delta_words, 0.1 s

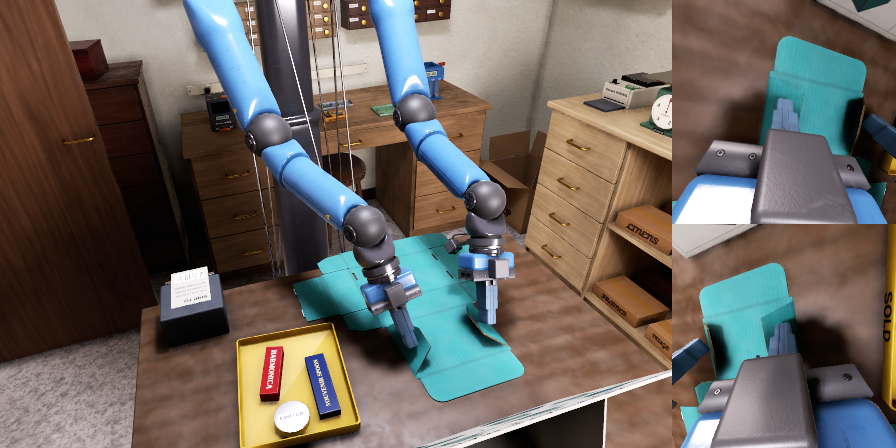R 103 634 590, 33 85 -42, -93 21 -30, 0. L 259 636 641, -2 85 -53, -93 -21 -30, 0. Base. Camera 1536, -3 54 84, 100 5 0

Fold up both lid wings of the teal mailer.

R right 11 down 19 away 5 tipleft 1 L left 12 down 18 near 4 tipright 1 B500500500
